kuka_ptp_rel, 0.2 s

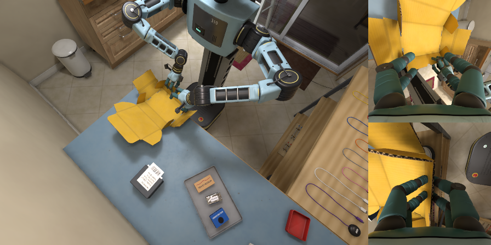R joints 92 18 -125 126 -133 74 123, 352 -46 34, 40 -1 -91, -91 2 -41, 0, tips 19 -8 129, 19 4 129, -19 2 129, -19 -10 130. L joints 109 55 -115 109 -56 52 -51, 456 109 197, 0 -57 -82, 0 -82 57, 54, tips 19 35 131, 19 -36 131, -19 -35 131, -19 35 131. Torso joints 727. Base. Camera 779 396 963, -31 -23 -93, -66 75 3

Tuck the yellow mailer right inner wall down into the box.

L: PTP_REL {A1 1.02, A2 -5.28, A3 -2.24, A4 -2.71, A5 -5.49, A6 0.60, A7 3.38}
L: GRIP(44.9)
L: SET_ring({ring_x 0.0, ring_y -0.4, ring_z 0.9})
